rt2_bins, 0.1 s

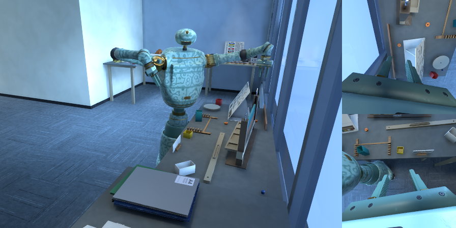R 325 -331 383, 25 40 -88, 84 -54 -1, 56. L 464 488 406, 0 0 -100, -87 -49 0, 38. Base. Camera 1782 -922 744, -85 40 -35, 42 91 2

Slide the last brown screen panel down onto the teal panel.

0 128 128 128 128 128 128 125 128 128 128 128 128 128 168 125 131 128
